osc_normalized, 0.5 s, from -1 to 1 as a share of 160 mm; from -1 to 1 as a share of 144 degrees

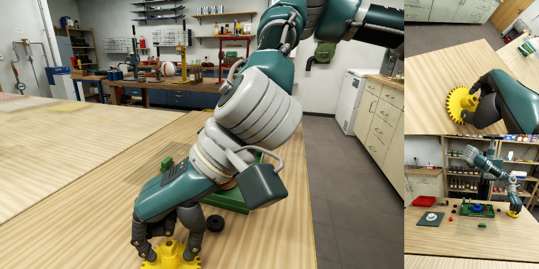R 504 159 34, 0 0 -100, 92 39 0, 21, tips 15 22 124, 16 72 126, 7 43 69, -10 42 61, -22 40 54. Base. Camera 383 331 290, 35 -86 -37, -93 -38 -1

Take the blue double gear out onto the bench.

[-0.004, -0.133, 0.287, 0.000, 0.000, -0.007, 0.35, -0.001, -0.040, 0.000, 0.001, 0.044, -0.006, 0.000, 0.007, 0.014, 0.001, -0.011, 0.035, -0.003, 0.003, 0.019, 0.000, 0.000, 0.000]
